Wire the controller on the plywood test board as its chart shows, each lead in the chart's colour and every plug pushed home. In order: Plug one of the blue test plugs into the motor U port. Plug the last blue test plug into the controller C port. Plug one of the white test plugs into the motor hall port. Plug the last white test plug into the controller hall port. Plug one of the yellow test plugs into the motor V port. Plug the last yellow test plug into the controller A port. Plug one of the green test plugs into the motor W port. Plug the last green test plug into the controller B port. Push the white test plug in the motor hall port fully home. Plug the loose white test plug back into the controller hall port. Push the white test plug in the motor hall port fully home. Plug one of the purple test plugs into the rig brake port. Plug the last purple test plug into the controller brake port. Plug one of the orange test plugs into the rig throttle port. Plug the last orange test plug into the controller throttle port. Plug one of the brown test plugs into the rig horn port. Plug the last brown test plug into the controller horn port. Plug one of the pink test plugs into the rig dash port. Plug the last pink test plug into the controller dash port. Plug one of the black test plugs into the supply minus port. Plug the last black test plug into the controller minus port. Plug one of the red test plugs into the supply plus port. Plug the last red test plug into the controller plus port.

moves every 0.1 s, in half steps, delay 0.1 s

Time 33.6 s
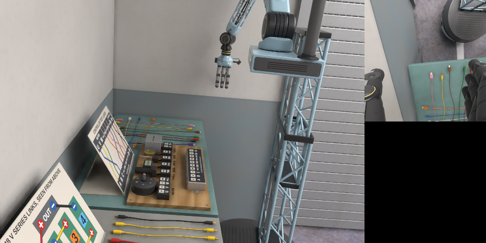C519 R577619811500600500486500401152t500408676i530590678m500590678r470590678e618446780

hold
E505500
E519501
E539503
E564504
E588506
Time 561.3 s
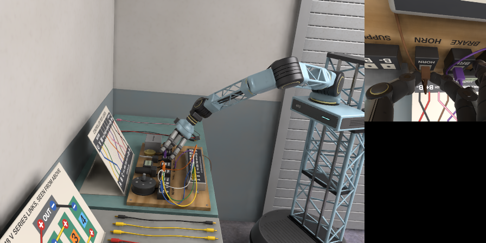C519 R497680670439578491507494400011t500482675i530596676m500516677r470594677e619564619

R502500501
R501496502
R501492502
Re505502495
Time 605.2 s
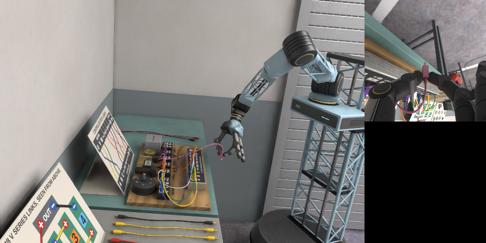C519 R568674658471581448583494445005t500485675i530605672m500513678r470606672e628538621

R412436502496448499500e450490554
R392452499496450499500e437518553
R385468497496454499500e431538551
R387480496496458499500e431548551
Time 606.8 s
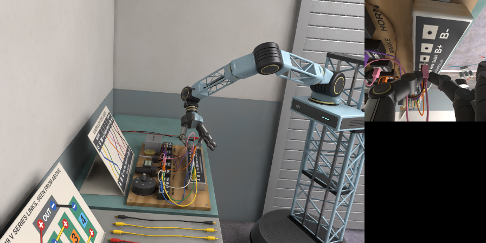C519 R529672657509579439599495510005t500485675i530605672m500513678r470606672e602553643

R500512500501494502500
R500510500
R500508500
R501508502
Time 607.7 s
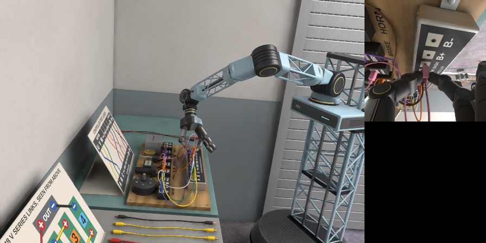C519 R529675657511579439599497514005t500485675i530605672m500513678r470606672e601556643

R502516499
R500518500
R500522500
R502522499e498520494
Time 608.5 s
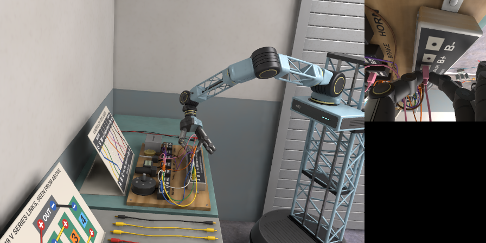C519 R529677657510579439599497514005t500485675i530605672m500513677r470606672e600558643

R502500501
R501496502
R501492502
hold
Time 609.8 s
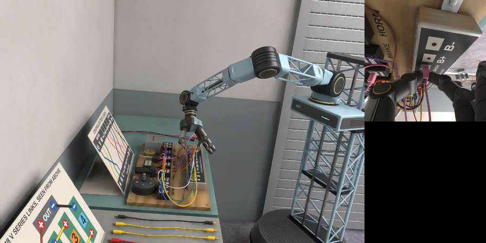C519 R529677657511579439599497514005t500485675i530605672m500513678r470606672e600558643

R502504499t500499500m500500501
R500502500m500501500
R501502502
R501500502t500500499m500500499
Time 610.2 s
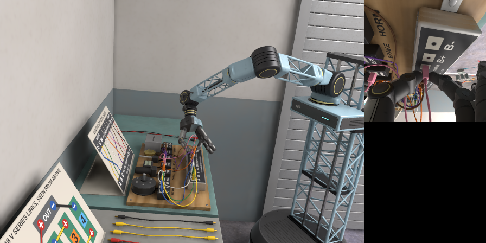C519 R529676657511579439599497513009t500483676i530605672m500515679r470606672e601558643

R501496504t500497499i500502499m500502499r500502499
R500488508t500493499i500508495m500506499r500507495
R497474519t500492500i500512491m500507499r500512491
R496460532t500495501i500509493m500504500r500512491
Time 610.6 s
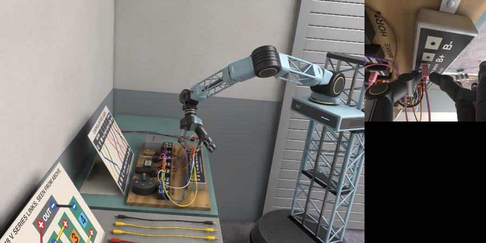C519 R529675659511579440599497513016t500479675i530609670m500519678r470609670e601557643

R498440548502504499500t500499501i500513489r500511492
R504424563503510497500i500513489r500509493e505454517
R516412576506520492500i500512490r500506495e514444513
R526416582510530489500i500508493e519440510
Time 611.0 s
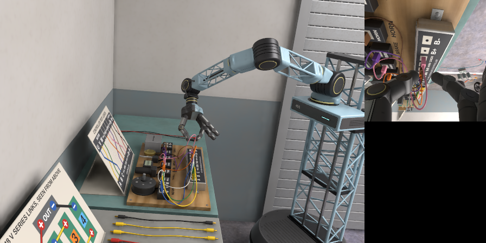C519 R529661670508580441600495508022t500476676i530617664m500522678r470622660e601549647

R520444577511540485500i500507494r500502498e514458507
R510478570514544482500i500503497
R500502562516546481500i500505496
R499506558516546481500i500505496r500502498
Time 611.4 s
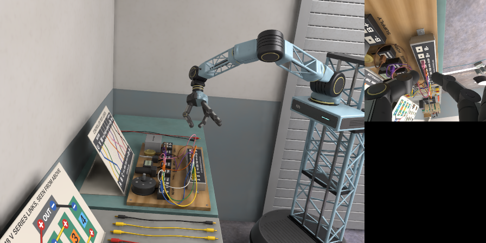C519 R532651686500585447596485477021t500477676i530620661m500521678r470623659e604540648

R500506554516546481500i500505496r500503497
R500508554516546481500
R499508550516546483500i500501499e499518488
R499506550516546483500e498522486
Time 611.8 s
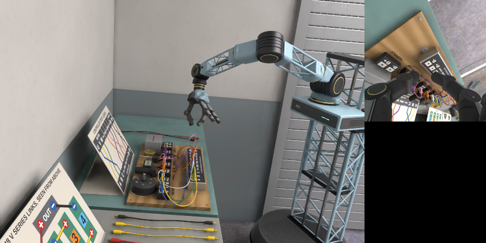C519 R532653699495590457579477443021t500477676i530624658m500521678r470622659e604541648

R499506550516546483500i500502498e497524488
R499506550516546483500
R497506550516546481500
R497506550516546481500r500504496
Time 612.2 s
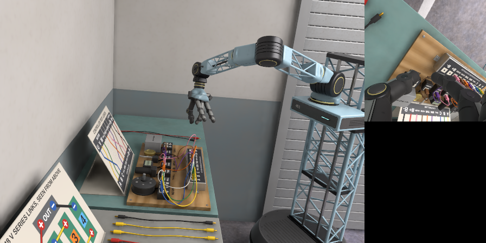C519 R532654708494595468555477420021t500477676i530623659m500521678r470622659e603546645

R497508550516546483500
R499506550516546483500
R499508552514546484500e485540504
R496508557514546484500
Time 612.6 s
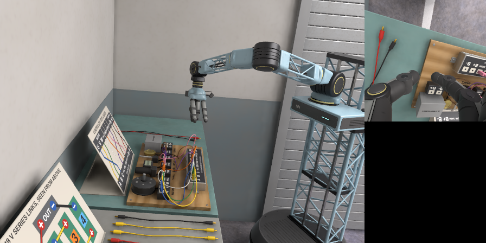C519 R532655721499598482517483403021t500477676i530623659m500521678r470622659e601552646

R496510557516546481500
R495514559516546481500
R484544566514542484500
R474576573511534487500
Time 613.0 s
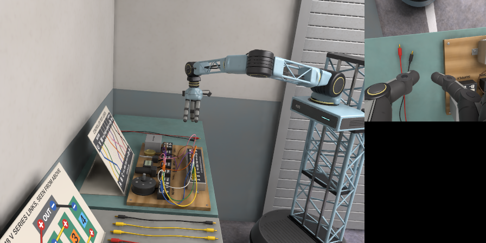C519 R531658734508599492481494402021t500477676i530623659m500521678r470622659e596561649

R475588562506522492500
R482582542503512497500e473568540
R490564519e487548520
R495550505502500501500e495532505
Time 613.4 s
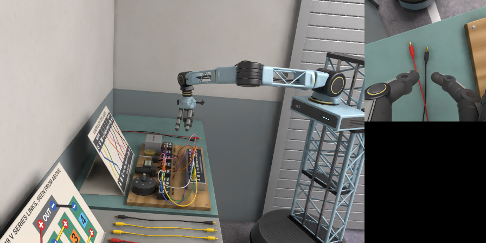C519 R526676746513599495466500406021t500477676i530623659m500521678r470622659e588576661

R500526500
R501508498501500502500
hold
R500500500
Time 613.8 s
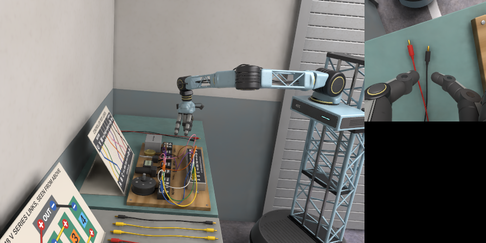C519 R526681746513599496466500406021t500477676i530623659m500521678r470622659e587581662

R500502500t500502500i500502498m500499500r500503498
R498512499t500505500m500496500
R493524498500502500500
R491538498498504501500t500505500m500496500
R491544498498504501500t500505500m500496500
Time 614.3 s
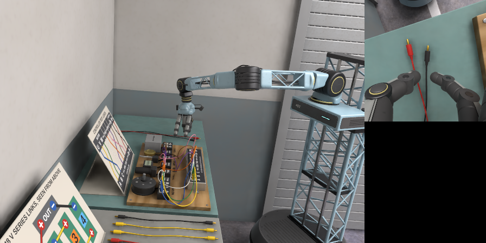C519 R525683746513599496465500406015t500480676i530622659m500519678r470624657e587582662

R495538497t500504500m500496500
R499528496m500496500
R500516500t500502499i500502498m500497499r500499501
R501508502t500507498i500499500m500491497r500495505
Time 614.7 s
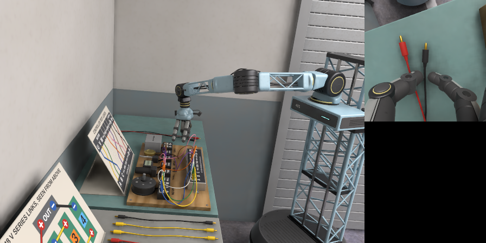C519 R524692745513599494463499407007t500484676i530622659m500514678r470625657e586586664

Rt500499500i500503497m500501500r500501500
R500504500t500502499i500503498m500496499r500499501
Rt500498501i500503497m500503502r500502498
R500502500t500498502i500505496
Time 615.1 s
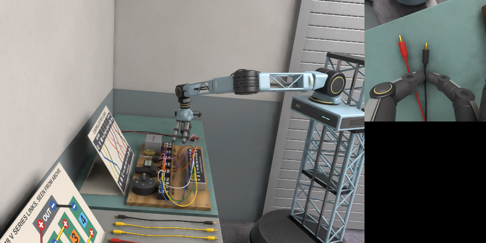C519 R524692745512599495463499407001t500487675i530620661m500511677r470623658e586587664

R505502497t500497502r500503497
R531502486500496500500t500497502
R561502474500490500500r500504496
R581502477499474498500t500496502
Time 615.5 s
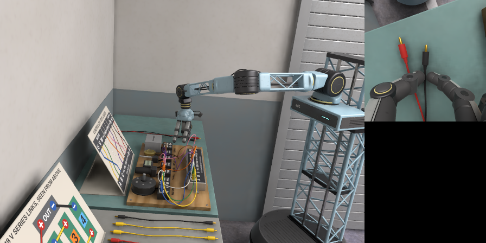C519 R526692744512599495464500407002t500487675i530625657m500512678r470622660e587586662

R588504489501458498500e527496443
R595504500501454498500e529494445
R605504499501460498500e528492449
R624510499499476496500e527492454
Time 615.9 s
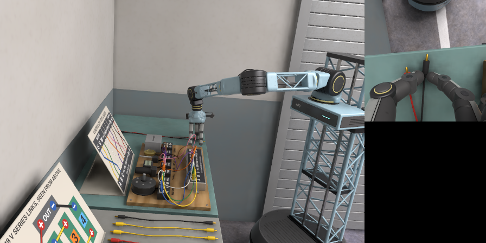C519 R544692741513599499490500401004t500485676i530625657m500513678r470622660e593583649

R632516501t500497501e526492456
R616516501t500498501e519498470
R583504501t500501499e512496482
R546500501
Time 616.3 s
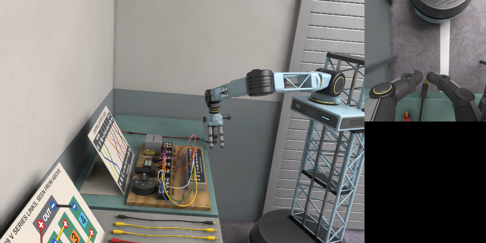C519 R569694741513599500500500400006t500483677i530625657m500513678r470622660e598581641

R516498500
hold
hold
hold
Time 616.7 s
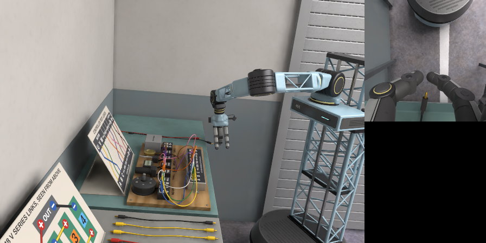C519 R575694741514599500500500400004t500485676i530625657m500513678r470622660e599581639

hold
R482498503496502493500t500498500m500502500
R464494503492502484500t500495500m500505500
R446492508487504474500t500491500m500509500
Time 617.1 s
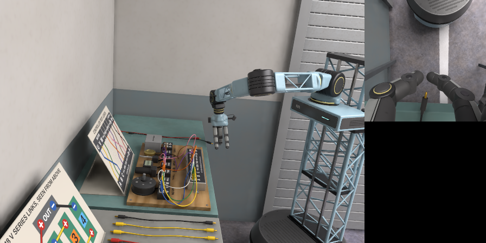C519 R574694741516599499500499400005t500485676i530625657m500513678r470622660e598581641

R442492507484506471500t500492500m500508500
R440490507482506472500m500506500
R439492505482506472500
R445500504482506472500
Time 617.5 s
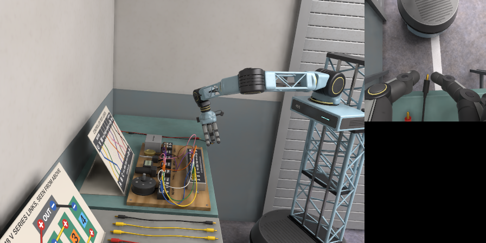C519 R563692742535593488495489401021t500477676i530625657m500521678r470622660e589583656

R459510502485506475500
R487522497490504486500
R508530492495502495500e498528509
R513522493e503516495
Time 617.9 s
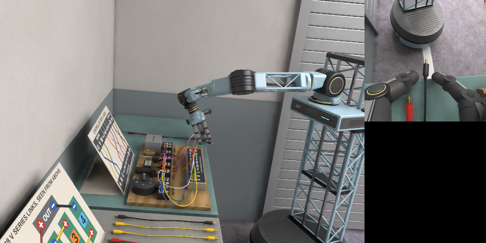C519 R555693743550583478489481403023t500476676i530625657m500523678r470622660e583589672

Rt500499500
Rr500503497
hold
R499502498t500501500m500498500
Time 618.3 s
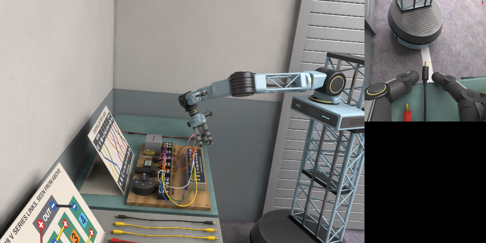C519 R556696742550583476488480403023t500476675i530625657m500523678r470622659e583591672

R499502498t500504500m500495500r500503497
R499502496
Rt500504500m500495500
Rt500504500m500495500r500503497
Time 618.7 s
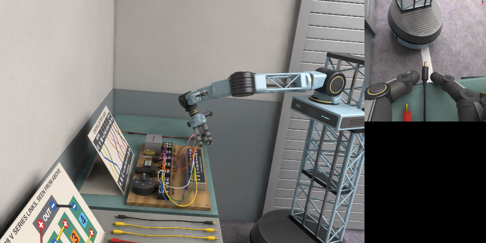C519 R556696742550583476488480403018t500478676i530625657m500519678r470622660e583591672

Rt500504500m500495500r500503497
Rt500504500m500495500
Rt500501500m500498500
R501504498t500507497i500497503m500487494r500502498
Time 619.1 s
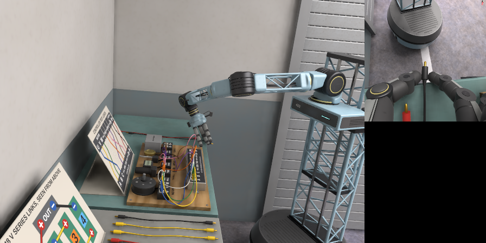C519 R556696741550583476488480403010t500481676i530625657m500515678r470621660e583591672

R516510498t500516493i500493506m500475487r500498501
R532518498502498501500t500523489m500466480r500494505
R536526497507498513500t500522490i500492506m500467482r500491507
R533530493514496523500i500492506r500490508
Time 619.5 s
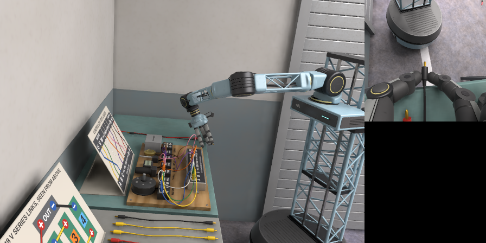C519 R559698742549583475487479403006t500483675i530619662m500513677r470621661e584591671

R525528493518494530500t500518492i500492506m500470485r500493505
R522536496521492534500t500521490i500492505m500467482r500490507
R522542496526492537500i500492505
R523546494529492534500i500492505r500487510
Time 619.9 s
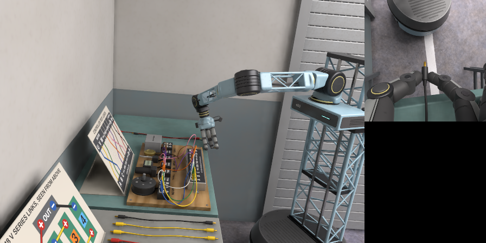C519 R563702741529594480493482402006t500483675i530610668m500513677r470623658e588586660

R525548491532492527500i500492505r500487511e550530400
R523550494534492520500i500493504r500487511
R513532493531494515500r500490507
R508508498522494513500
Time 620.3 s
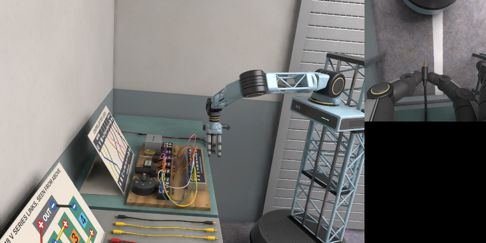C519 R566711740505599491498491400006t500483675i530601674m500513677r470611668e593586649

R506506500t500519492i500498501m500470484r500499501
R502504499t500516493i500498501m500473486
Rt500511496i500496501m500481492r500503498
Rt500508497i500497501m500485494
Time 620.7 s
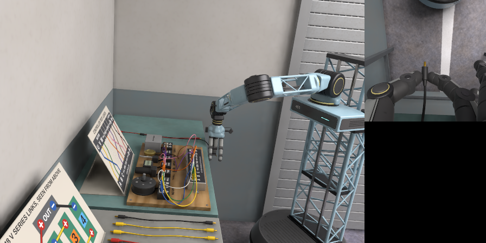C519 R567712740500600500501500400006t500483675i530598675m500513677r470605672e597588642

Rt500506498i500499500m500488496
Rt500503499i500502499m500496498
R500498500t500500499m500500499r500502499
Rm500500499r500503498
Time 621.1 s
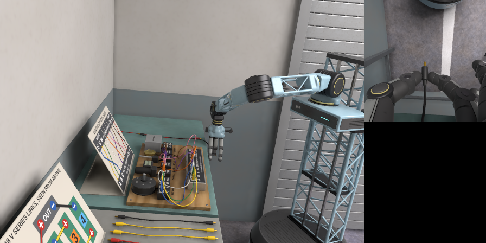C519 R568712740500600500501500400008t500482675i530596676m500514678r470603674e597588642

Rt500499500m500500499
Rt500499500i500501500
R500496500t500497500m500502500
R500478500501500502500t500492500i500509495m500508500r500507496
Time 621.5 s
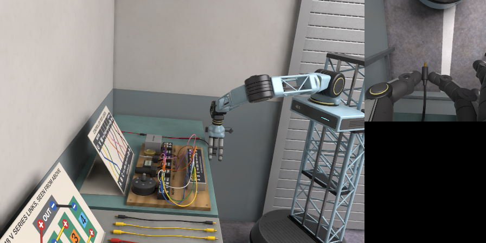C519 R568711740500600500501500400011t500481675i530597675m500515677r470605672e597588642

R502462501500498506500t500489500i500516490m500511500r500512491
R508470506496494517500t500493501i500519488m500508501r500510493
R511488510494490526500t500497501i500516489e494488510
R514500513495488530500i500512491r500512490e494504508
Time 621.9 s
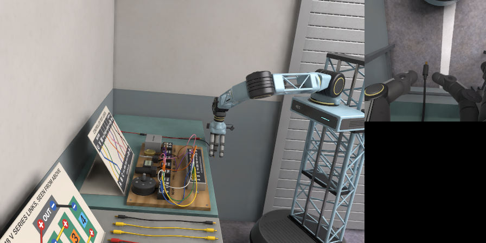C519 R568706741493600499503500400028t500472675i530611667m500524678r470613667e598583641

R514502513496488532500i500508494r500509492e491514513
R516502512496490534500i500505496r500505496
R514502515495488534500r500505496
R514504515495488534500
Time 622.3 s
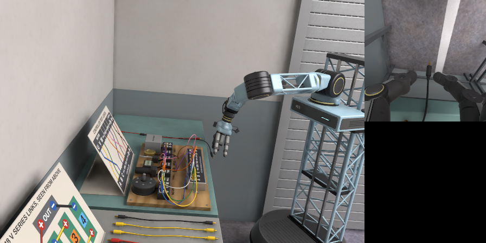C519 R570706743471596495511498401030t500472676i530624658m500525678r470620661e596585644

R514504513495488534500
R514502513495488534500
R514504513496488532500
R511504512496490526500e484546541
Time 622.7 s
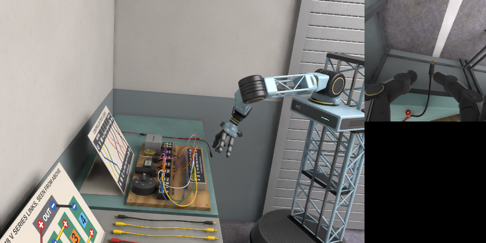C519 R573706746449585488521499402030t500472676i530624657m500525678r470624657e591593652

R508502506495492520500
R505502503497496511500
hold
hold
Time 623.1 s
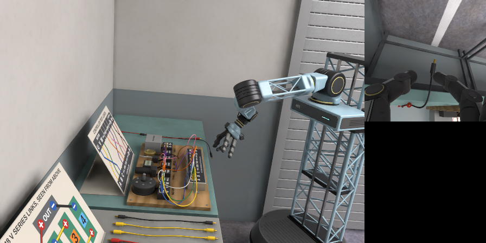C519 R574706747438577484526500403030t500472676i530624657m500525678r470625657e589600659

R500500500
R498500501
R492500494498500492500
R486500485498500484500
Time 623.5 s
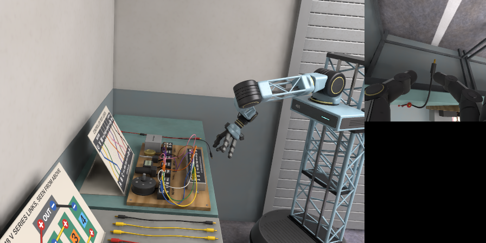C519 R574706747438577484526500403030t500472676i530624657m500525678r470625657e589600659

R478502481498500476500
R476504477497498472500
R469512477497498474500
R469524477498500478500
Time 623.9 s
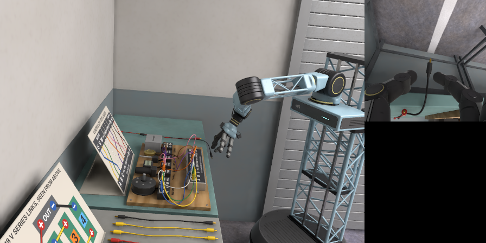C519 R570707743451585481526494404030t500472676i530624657m500525678r470625657e590594655

R475530482498500486500e507506486
R483530490e503516495
R493518496e502516499
R498506499e501506498
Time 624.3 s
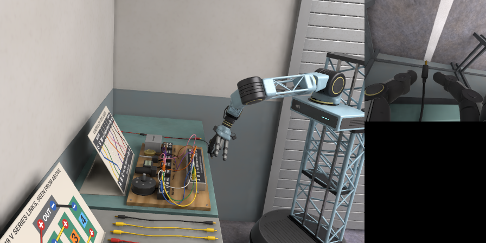C519 R565713740460590480526490404030t500472676i530624657m500525678r470625657e591594652

hold
hold
R502498499t500502500m500497500
R504498501t500505500m500494500
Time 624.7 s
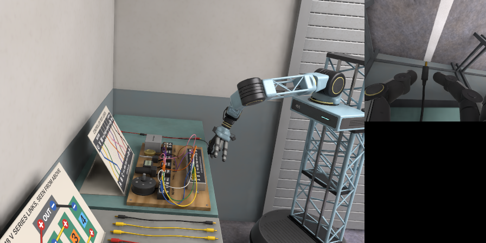C519 R565714739460590480526490404030t500472676i530624657m500525678r470625657e592595652

Rt500505500
Rt500505500m500494500
Rt500505500m500494500
Rt500505500m500494500
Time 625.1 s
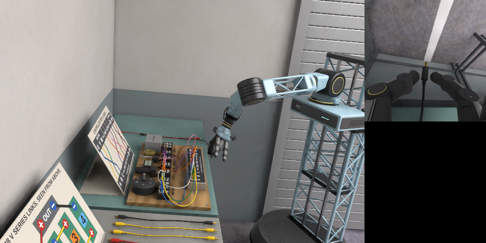C519 R565714740460590480526490404018t500477676i530624657m500519678r470625657e592595652

Rt500505500m500494500
Rt500505500m500494500
Rt500501500m500497499
Rt500509496i500498501m500485493r500497502
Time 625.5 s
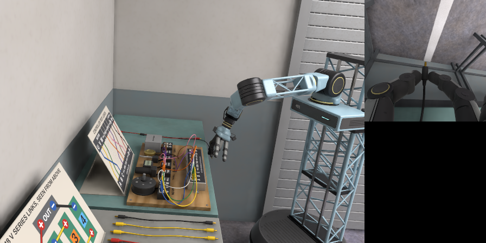C519 R565714740460590480526490404010t500481676i530624657m500514679r470625657e592595652

Rt500517492i500495504m500473485r500494505
Rt500523488i500492506m500465480r500493506
Rt500522489i500492506m500466481r500492506
Rt500522490i500492506m500466481r500492506
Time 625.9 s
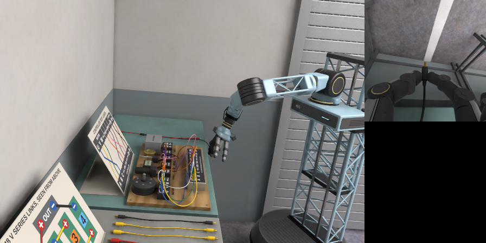C519 R565714740460590480526490404006t500483675i530618662m500513678r470619662e592595652

R502496499i500492505r500492506
R514480498i500492505r500492505
R526460497500502500500i500492505r500492505
R524430498506510490500i500492505r500492505
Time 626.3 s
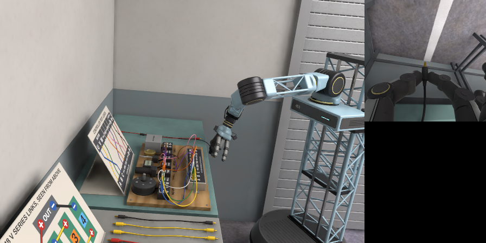C519 R567711739460590480525490404006t500483675i530609668m500513678r470609669e592594652

R514402496510518481500i500492505r500492505e532412442
R501378496514524474500i500492504r500492504e548394430
R491366498515526469500i500492504r500495502e552390439
R476362502512522474500e547398457
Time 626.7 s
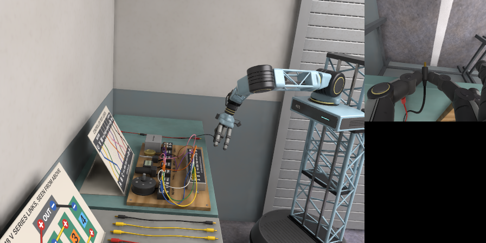C519 R570689739471595492511495401006t500483675i530599674m500513678r470599675e598577642

R462366506510516481500r500496501e539414469
R448372507506510490500e528428489
R440374509e518434504
R435376513e510440514
